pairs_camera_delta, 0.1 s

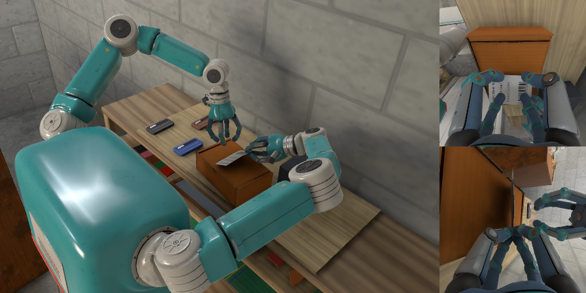R 94 16 1194, -82 13 56, 10 -93 36, 0, tips 0 -6 123, 8 0 122, 0 7 122, -7 0 124. L 18 -26 1209, 13 89 44, 18 -46 87, 40, tips 0 27 123, 27 0 123, 0 -27 123, -26 0 123. Base. Camera 853, 3 -80 -60

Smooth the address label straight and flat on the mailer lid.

R: position x=+2 y=+7 z=+4 rotation rx=+0.0 ry=+0.0 rz=+0.0 thumb thumb_x=+0 thumb_y=+7 thumb_z=-4 index index_x=-11 index_y=+1 index_z=-7 middle middle_x=-1 middle_y=-10 middle_z=-5 ring ring_x=+13 ring_y=+0 ring_z=-8 | L: position x=+5 y=+8 z=-5 rotation rx=-0.1 ry=-0.3 rz=-0.2 grip=+1 thumb thumb_x=+0 thumb_y=+0 thumb_z=+0 index index_x=+0 index_y=+0 index_z=+0 middle middle_x=+0 middle_y=+0 middle_z=+0 ring ring_x=+0 ring_y=+0 ring_z=+0
